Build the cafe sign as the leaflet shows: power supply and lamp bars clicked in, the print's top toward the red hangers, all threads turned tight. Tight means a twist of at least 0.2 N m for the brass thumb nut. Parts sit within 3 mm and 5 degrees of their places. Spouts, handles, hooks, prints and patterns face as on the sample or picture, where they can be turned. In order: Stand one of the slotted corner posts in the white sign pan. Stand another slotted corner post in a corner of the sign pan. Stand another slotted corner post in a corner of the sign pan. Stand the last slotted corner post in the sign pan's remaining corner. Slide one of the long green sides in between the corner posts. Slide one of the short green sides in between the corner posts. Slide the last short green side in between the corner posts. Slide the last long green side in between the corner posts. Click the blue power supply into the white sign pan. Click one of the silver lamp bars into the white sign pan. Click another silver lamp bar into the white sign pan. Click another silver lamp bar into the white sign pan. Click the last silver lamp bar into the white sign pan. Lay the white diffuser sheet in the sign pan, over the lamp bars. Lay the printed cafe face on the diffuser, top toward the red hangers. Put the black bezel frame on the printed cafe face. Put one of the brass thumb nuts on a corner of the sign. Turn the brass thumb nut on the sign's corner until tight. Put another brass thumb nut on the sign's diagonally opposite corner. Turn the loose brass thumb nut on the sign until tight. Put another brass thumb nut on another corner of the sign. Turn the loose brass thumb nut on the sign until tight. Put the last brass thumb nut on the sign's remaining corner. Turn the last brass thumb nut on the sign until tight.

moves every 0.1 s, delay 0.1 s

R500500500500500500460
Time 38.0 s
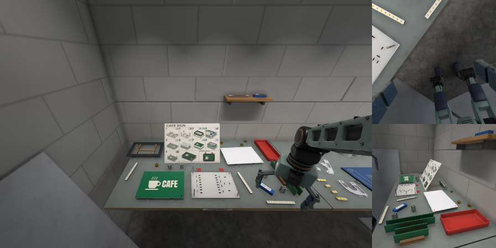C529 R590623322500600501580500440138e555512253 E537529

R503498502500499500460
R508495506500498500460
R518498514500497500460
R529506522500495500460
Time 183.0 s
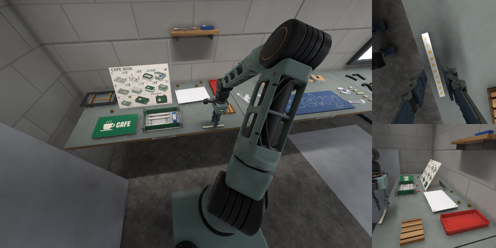C551 R545657384500600500487500599032e555527321 E492550

R500515500
R500516500
R500515500
R500511500
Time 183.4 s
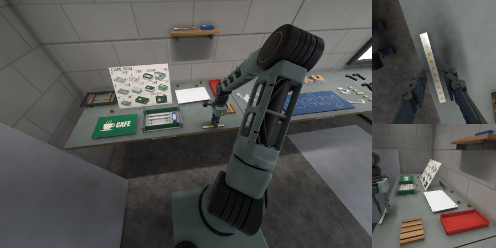C551 R545663384500600501487499599032e555530324 E492550

R500506499
hold
hold
R500499501500500500468
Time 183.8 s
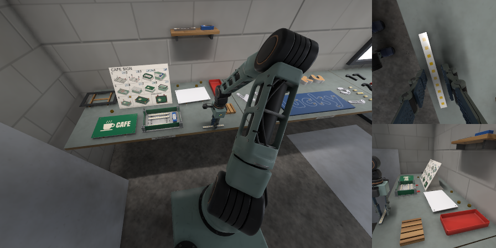C551 R545666384500600501487499599032e555531325 E492550

hold
hold
hold
hold
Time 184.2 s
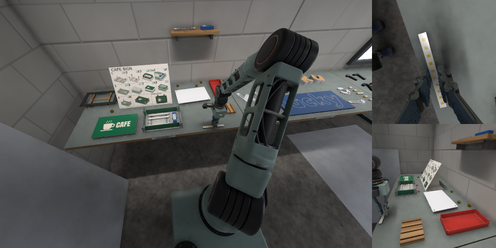C551 R545666384500600501487499599013e555531325 E492550

hold
hold
hold
R499493500
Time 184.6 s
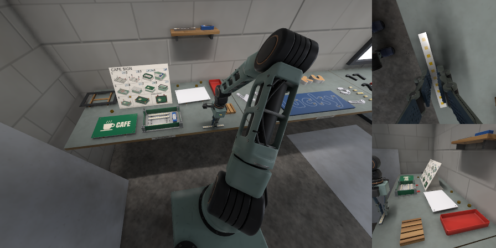C551 R545666384500600501487499599012e555531325 E492550

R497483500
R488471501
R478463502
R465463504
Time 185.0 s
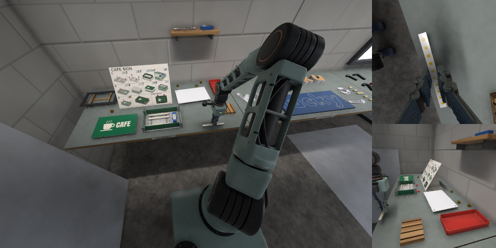C551 R543659384500600501487499599012e554527322 E492550

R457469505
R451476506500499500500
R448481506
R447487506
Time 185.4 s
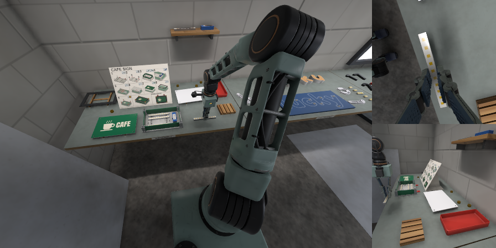C551 R525645386500600501486499599013e544521319 E492550

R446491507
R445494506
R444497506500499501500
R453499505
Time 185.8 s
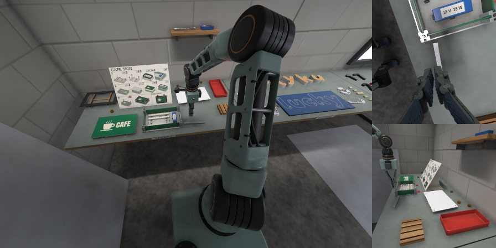C551 R502640388500600501486499599000e534522322 E492550

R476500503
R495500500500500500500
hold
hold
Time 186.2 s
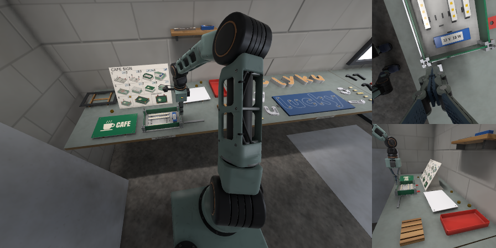C551 R490640389500600501485499599000e528525325 E492550

R500499500500500500531
R503495501
R508491502
R520494504
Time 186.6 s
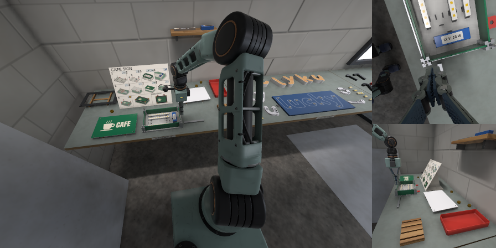C551 R490639390500600501485499599003e528524324 E492550

R532500507
R542510509
R545517510
R544523510
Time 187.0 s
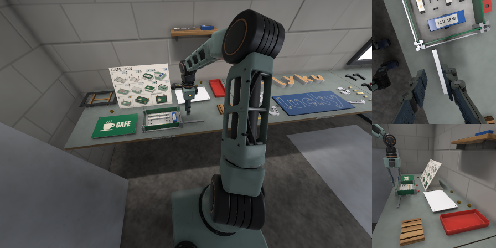C551 R503639393500600501485499599031e534524324 E492550

R542526510
R535527508
R526526506
R515521503
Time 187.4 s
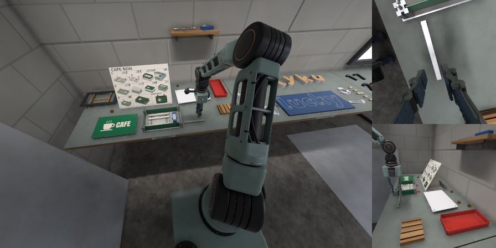C551 R520650397500600500485500599031e542530328 E492550

R506514501
R502507500
hold
hold
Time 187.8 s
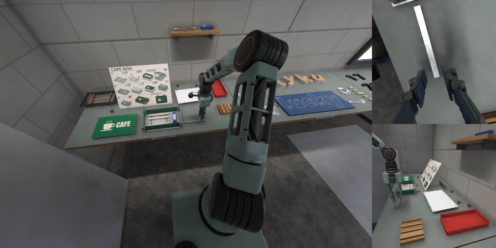C551 R524657398500600501485499599031e544533331 E492550

hold
R500506500
R500512501
R500517501
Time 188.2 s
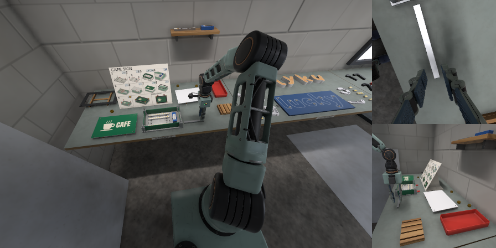C551 R524658398500600501485499599031e544534331 E492550

R499518501
R499515500
R500511500
R501506500
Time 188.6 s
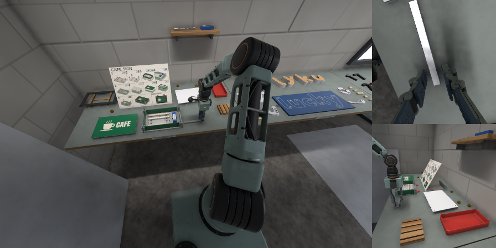C551 R524665398500600501485500599031e543538334 E492550

R500502500
hold
R500500500500500500469
hold
hold
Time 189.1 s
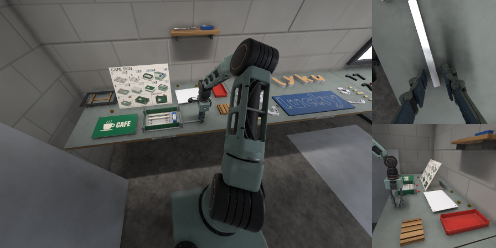C551 R524666398500600501485499599030e543538335 E492550

hold
hold
hold
hold
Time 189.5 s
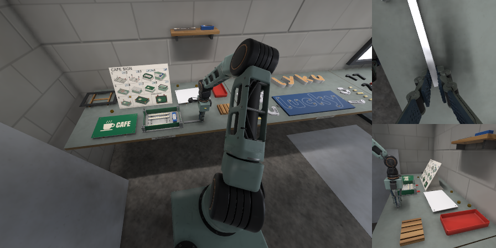C551 R524666398500600501485499599013e543539335 E492550

hold
R499492500
R498482500
R494467499502500501500
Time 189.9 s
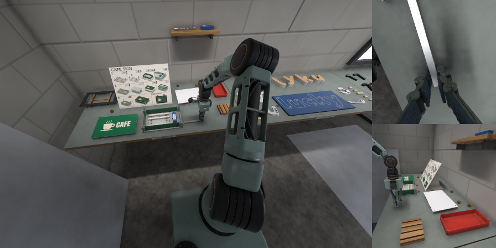C551 R524665398500600501485499599012e543538334 E492550

R488457498504500501500
R479452497506500501500
R470454497508500501500
R463459496510500502500
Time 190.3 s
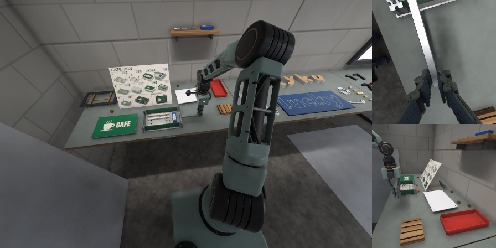C551 R519648397499600507485493599012e541527325 E492550

R457462496512500502500
R454468495514500502500
R451473495515500503500
R449478494515500503500
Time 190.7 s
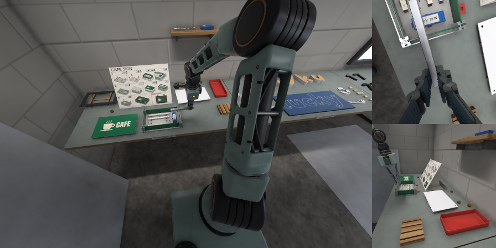C551 R501632395497597525486475596012e532514312 E492550

R447482494516500503500
R447487494516500502500
R448490494516500502500e467495481
R451494494515500502500e468498485
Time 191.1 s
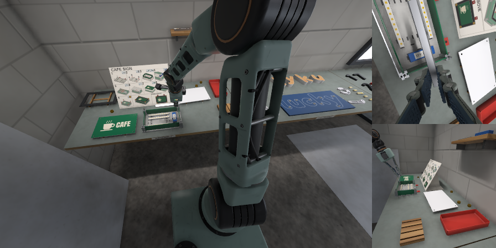C551 R479624392493588547487453587012e519508300 E492550

R454497494514500503500e465501487
R455500494514500503500e463504489
R453503494514500502500
R452505495515500502500
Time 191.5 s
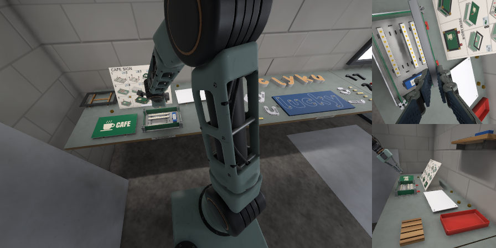C551 R459622390490576564489435575012e504509295 E492550

R450509495516500503500
R448514494516500504500
R448521494516500504500
R452528494515500503500
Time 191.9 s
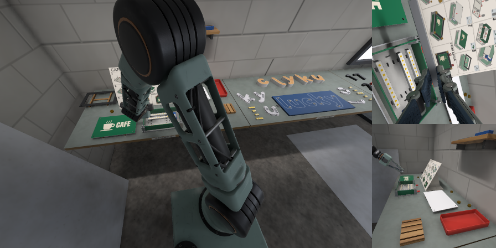C551 R437626387488559580492419558012e488517297 E492550

R458536494513499502500
R466542495511499502500
R477544497508499502500
R486543498504500501500
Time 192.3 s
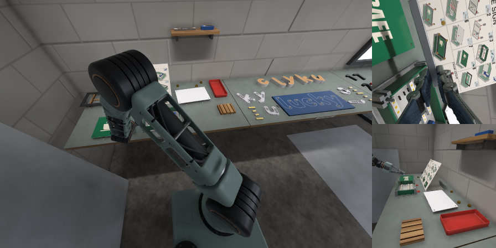C551 R419641384486542590495409541012e468536303 E492550

R494534499502500500500
R498521500
R500510500
hold
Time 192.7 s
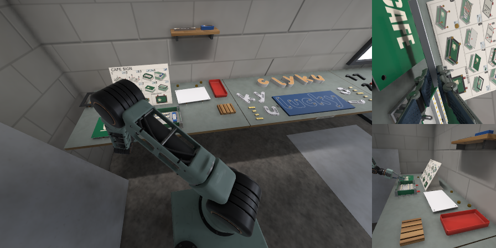C551 R414655384485537592495407537012e459551305 E492550

hold
hold
R501506501
R501511502501500501500
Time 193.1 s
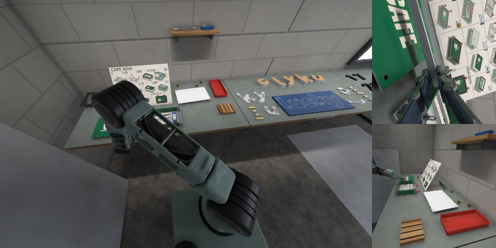C551 R414656384485537592495407537012e459551305 E492550

R501514501
R501513500
R500509500
R500506500500500500514
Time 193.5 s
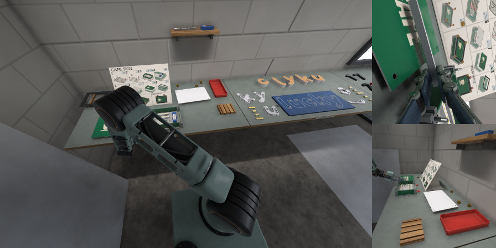C551 R415661384485536592496407536012e457556307 E492550

R500503500
hold
hold
hold
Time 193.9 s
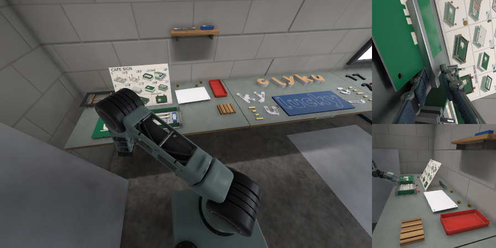C551 R415663384485536592496407536027e457557307 E492550

R500499498
R501498494
R502496489
R502494486
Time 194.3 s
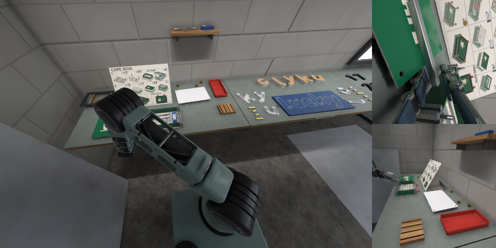C551 R415662382485536592496407536027e457557306 E492550

R502495488
R501497493
R501499497
hold
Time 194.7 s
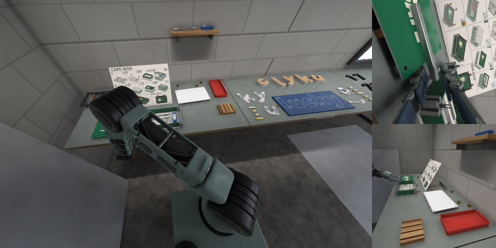C551 R416661378485536592496407536027e457554304 E492550

hold
hold
R499493501498500499500
R499486502495500499500
R500483503490500498500
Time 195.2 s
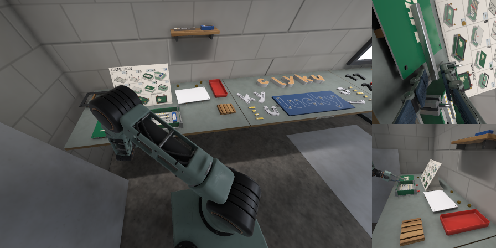C551 R416660378485537592495407537027e458552304 E492550

R501484505485500497504
R499486505482500497500
R499488505480500497500
R499490506480500497500
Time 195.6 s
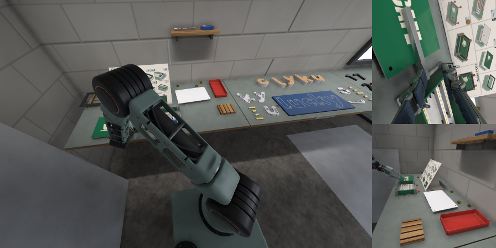C551 R416653380487555582492417555031e467540305 E492550

R499491506480500498500
R498494505480500498500
R498494506480500497500
R499496506480499497500
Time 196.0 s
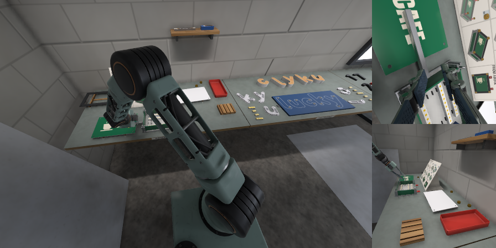C551 R415649382490577563489437577031e477533311 E492550

R500497505480499497500
R500498505480499497500
R499499504480499497500
R499501505481500497500
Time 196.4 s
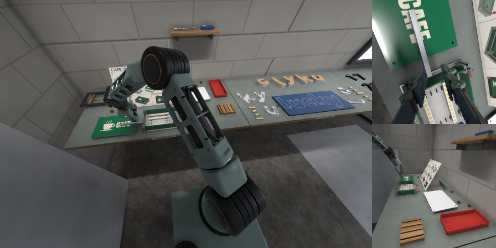C551 R415647385494593537486462592031e487539324 E492550

R499503505481500497500
R500505504483500497500
R500507503487500498500
R499508502491500499500
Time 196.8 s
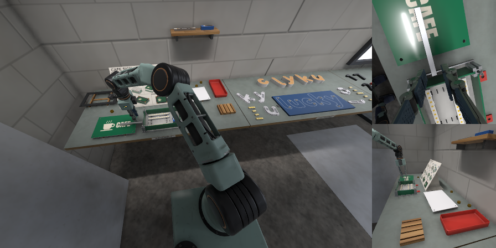C551 R415648386499600510485490598031e486554333 E492550

R500510502495499499500
R500507501
R500502500500500500500
hold
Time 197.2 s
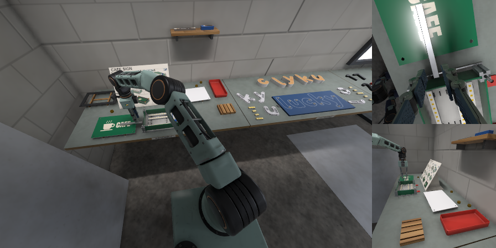C551 R414651387500600500484500599031e483563335 E492550

hold
R500506501500502500500
R499512501500503500500
R499517500500502500500
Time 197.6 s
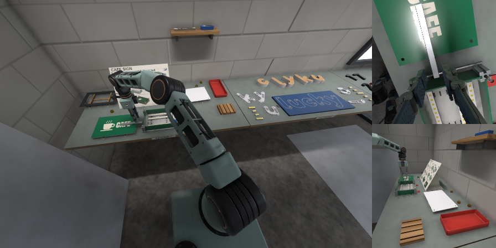C551 R414652387500600500486500599031e483564336 E492550

R500518500
R501516500
R500512500
R499506500
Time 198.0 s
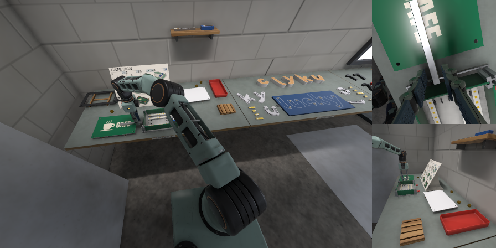C551 R414659387500600500488500599031e482567336 E492550

R500502500
R500500500
R500500500500501500469
hold
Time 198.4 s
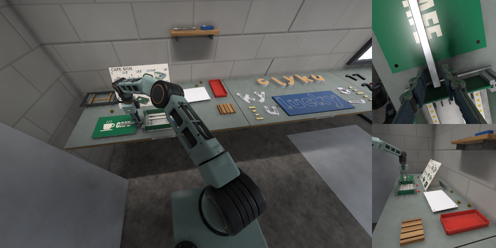C551 R414661387500600500487500599031e482568336 E492550

hold
hold
hold
hold
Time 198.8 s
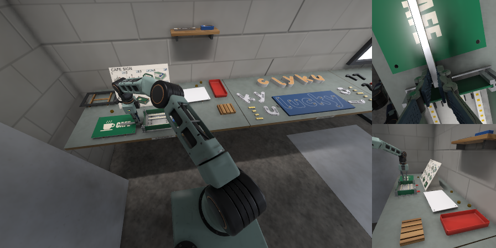C551 R414661387500600500488500599012e482568336 E492550

hold
hold
hold
hold
R500493500503499501500
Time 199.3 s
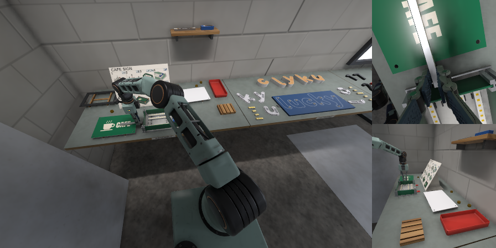C551 R414661387500600500488500599011e482568336 E492550

R500487500506499501500
R500484500511500501500
R500486499515500502500
R500488498518500502500e507460484
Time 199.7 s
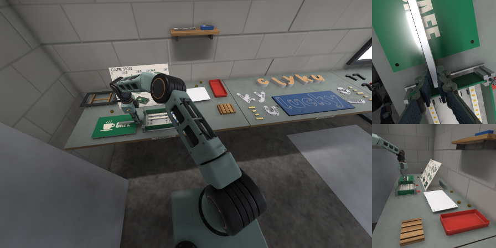C551 R414657387499600509488491599011e484559335 E492550

R501490498518500502500e502464480
R500493498519499503500e494467475
R500494498519499503500
R500495497519500502500
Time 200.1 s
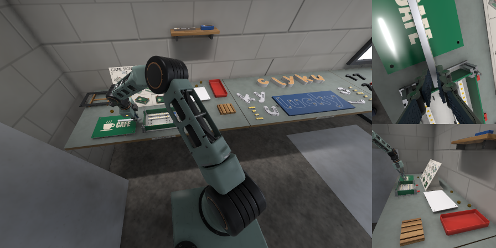C551 R414653387495593536488463592011e485543326 E492550

R500496498519500502500
R500497498520500502500
R501498498519500502500e472496466
R501498498519500502500
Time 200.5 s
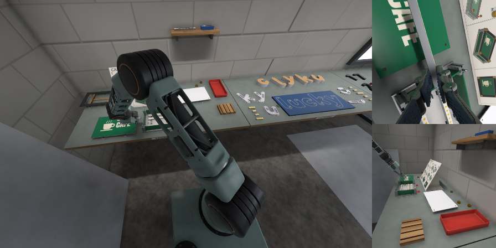C551 R414651386491578561490438578011e475535311 E492550

R501500499520500503500
R500502498520500503500
R499503498519500503500
R500505499517500503500
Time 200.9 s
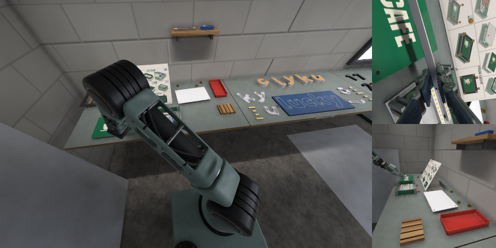C551 R415651385487557581492418557011e464539301 E492550

R499507499514500503500
R500509499510500502500
R500510499506500501500
R500506500
